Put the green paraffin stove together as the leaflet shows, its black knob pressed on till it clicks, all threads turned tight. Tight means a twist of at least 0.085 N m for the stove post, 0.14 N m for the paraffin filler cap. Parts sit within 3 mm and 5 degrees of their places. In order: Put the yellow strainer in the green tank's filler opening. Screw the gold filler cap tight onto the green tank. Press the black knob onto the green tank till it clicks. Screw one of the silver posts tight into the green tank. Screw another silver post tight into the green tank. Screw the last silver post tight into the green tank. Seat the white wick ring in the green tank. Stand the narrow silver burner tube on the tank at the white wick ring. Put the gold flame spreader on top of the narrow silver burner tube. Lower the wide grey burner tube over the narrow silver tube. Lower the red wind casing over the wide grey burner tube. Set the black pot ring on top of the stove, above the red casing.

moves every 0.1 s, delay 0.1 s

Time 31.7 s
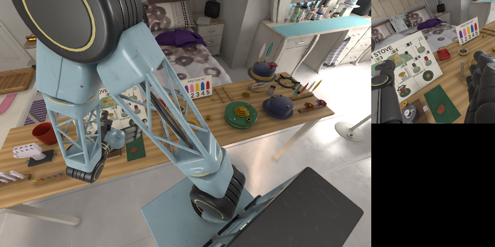C552 R426639368510530595594527481152t500408676i530590678m500590678r470590678e467514316

hold
B500500502
B500500508
B500500517
B500500525
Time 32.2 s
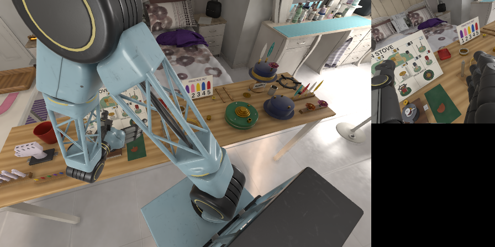C552 R426639368510530595594527481152t500408676i530590678m500590678r470590678e467514316

B500500533
R500500499 B500500541
B500500549
R499500499 B500500555
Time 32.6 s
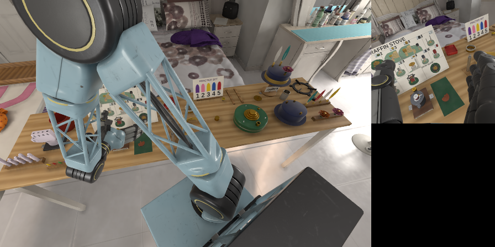C552 R426639368510530595594527481152t500408676i530590678m500590678r470590678e467514316

B500500561
B500500566
B500500571
B500500575
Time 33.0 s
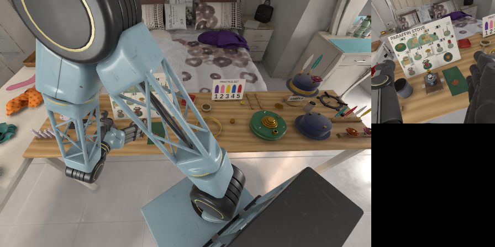C552 R426639368510530595594527481152t500408676i530590678m500590678r470590678e467514316

R500500499 B500500578
B500500580
B500500582
B500500582
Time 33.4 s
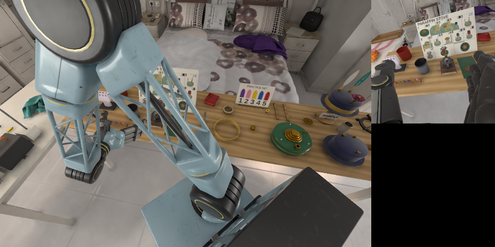C552 R426639367510530595594527481152t500408676i530590678m500590678r470590678e467514316

B500500581
B500500579
B500500577
B500500574
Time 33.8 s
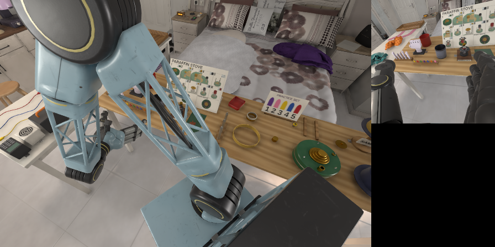C552 R426639367510530595594527481152t500408676i530590678m500590678r470590678e467514316

B500500570
B500500565
B500500559
R501499501 B500500553
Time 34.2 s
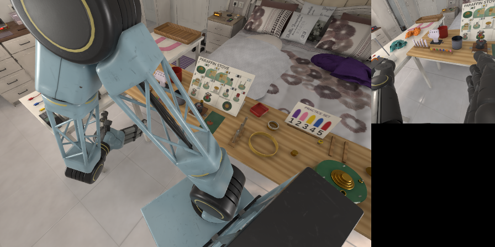C552 R426639367510530595594527481152t500408676i530590678m500590678r470590678e467514316

B500500546
R501500501 B500500539
B500500531
B500500523
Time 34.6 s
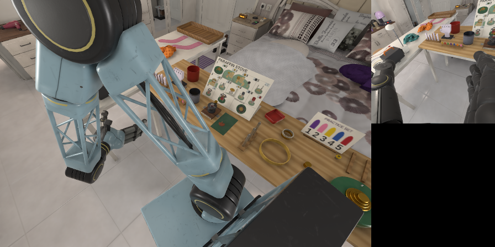C552 R426639368510530595594527481152t500408676i530590678m500590678r470590678e467514316

B500500514
R501500501
B496500501
B489500500
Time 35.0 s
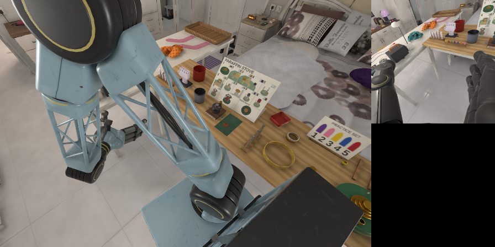C552 R426639368510530595594527481152t500408676i530590678m500590678r470590678e467514316

B481500500
B474500500
B467500499
B459500499
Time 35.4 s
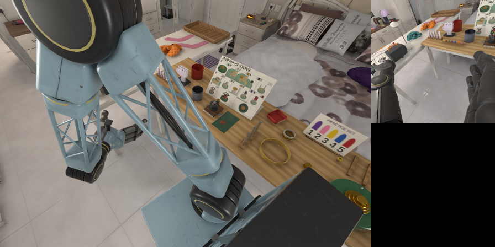C552 R426639368510530595594527481152t500408676i530590678m500590678r470590678e467514316

B452500500
B446500500
B442500500
B437500500
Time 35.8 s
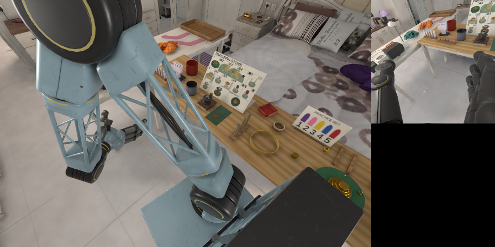C552 R426639368510530595594527481152t500408676i530590678m500590678r470590678e467514316

B433500500
B429500500
B427500500
B425500500
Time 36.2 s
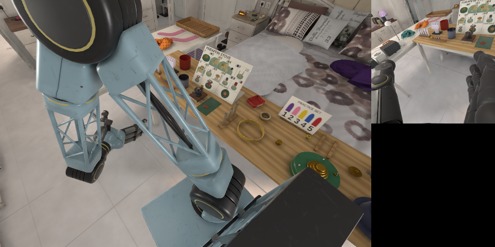C552 R426639368510530595594527481152t500408676i530590678m500590678r470590678e467514316

B425500500
B425500500
B426500500
B428500500
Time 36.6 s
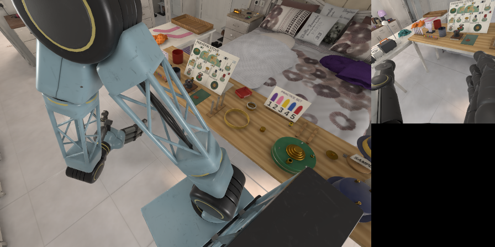C552 R426639368510530595594527481152t500408676i530590678m500590678r470590678e467514316

B431500500
R500500501 B434500500
B438500500
B444500500
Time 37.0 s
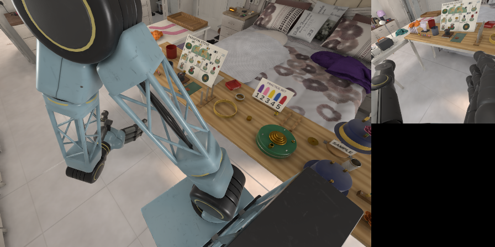C552 R426639368510530595594527481152t500408676i530590678m500590678r470590678e467514316

B450500500
B456500500
B462500500
B469500500
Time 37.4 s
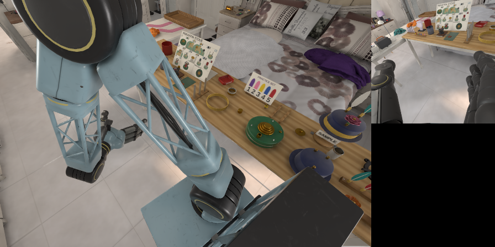C552 R426639368510530595594527481152t500408676i530590678m500590678r470590678e467514317

B477500500
B485500500
hold
B499500496
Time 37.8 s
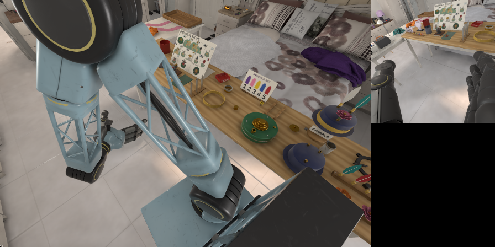C552 R426639368510530595594527481152t500408676i530590678m500590678r470590678e467514317

B500500489
B500500478
B500500468
R501500501 B500500459
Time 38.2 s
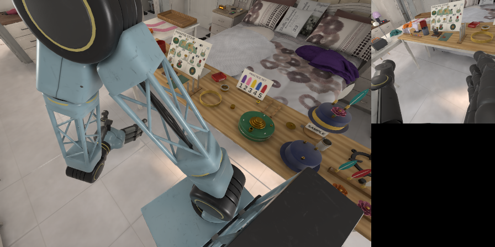C552 R426639368510530595594527481152t500408676i530590678m500590678r470590678e467514316

B500500451
B500500444
R500500501 B500500437
B500500431
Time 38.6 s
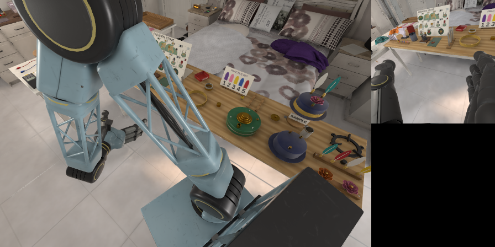C552 R426639368510530595594527481152t500408676i530590678m500590678r470590678e467514316

R501500501 B500500426
B500500423
B500500421
B500500420
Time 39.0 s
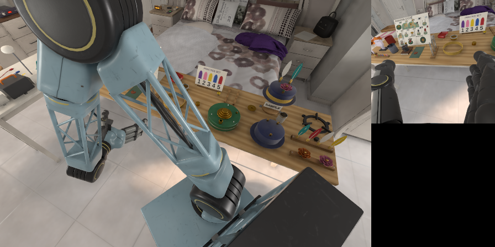C552 R426639368510530595594527481152t500408676i530590678m500590678r470590678e467514316

B500500421
B500500422
B500500425
B500500429
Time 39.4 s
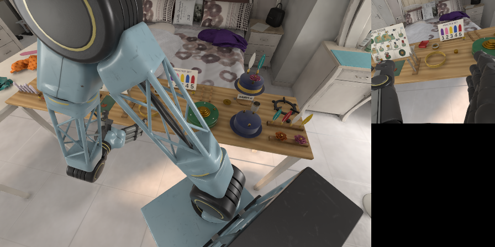C552 R426639368510530595594527481152t500408676i530590678m500590678r470590678e467514316

B500500435
B500500441
B500500448
B500500456
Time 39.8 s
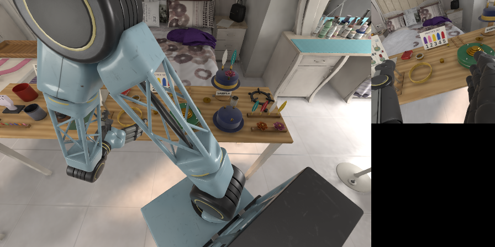C552 R426639368510530595594527481152t500408676i530590678m500590678r470590678e467514316

R500500499 B500500465
B500500474
R499499499 B500500484
R499499499
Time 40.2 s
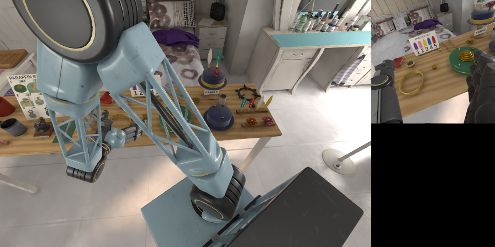C552 R426639368510530595594527481152t500408676i530590678m500590678r470590678e467514316

hold
hold
hold
hold
Ri500503499r500503499
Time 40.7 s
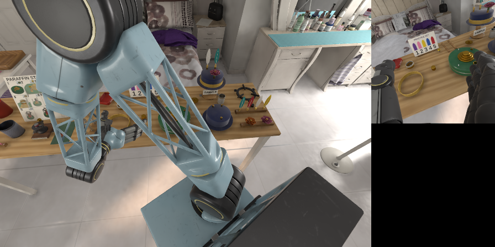C552 R426639368510530595594527481152t500408676i530590678m500590678r470590678e467514316

Ri500513494r500513494
Ri500520490r500520490
Ri500528482r500528482
Ri500522485r500522485
Ri500515489r500515489
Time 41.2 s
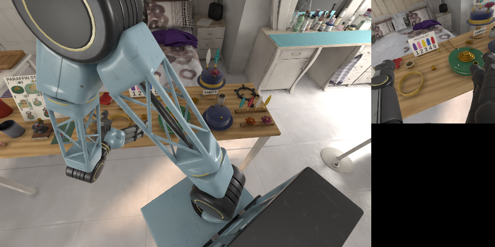C552 R426639368510530595594527481152t500407676i530613666m500590678r470613666e467514316

Ri500508494r500508494
hold
hold
R501501501500501502500t500504500m500497500
